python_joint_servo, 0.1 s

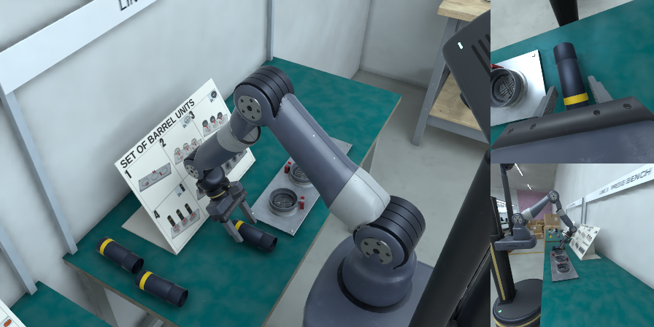R joints 5 61 81 -3 73 -4, 421 -44 37, -57 1 -82, 1 100 1, 62. Torso joints 544. Base. Camera -5 666 1069, 37 -62 -69, -86 -50 -1
arm.servo_j([0.094, 1.063, 1.406, -0.046, 1.278, -0.062])
arm.gripper.move(0.062)
torso.move(0.544)
base.move(0.000, 0.000, 0.000)

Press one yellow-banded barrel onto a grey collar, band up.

arm.servo_j([0.094, 1.097, 1.397, -0.047, 1.250, -0.062])
